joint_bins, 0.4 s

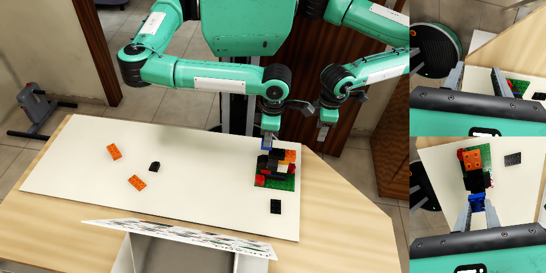R joints 92 12 -89 91 -88 91 -2, 562 45 187, -1 0 -100, 98 -17 -1, 25. L joints 74 57 -82 126 79 -90 -32, 459 237 110, 1 0 -100, 98 -18 1, 52. Torso joints 661. Base. Camera 1188 -89 877, -68 -5 -73, -3 100 -5

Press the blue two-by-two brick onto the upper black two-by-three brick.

126 115 127 113 127 128 128 0 128 128 128 128 128 128 128 120 128 128 128 128
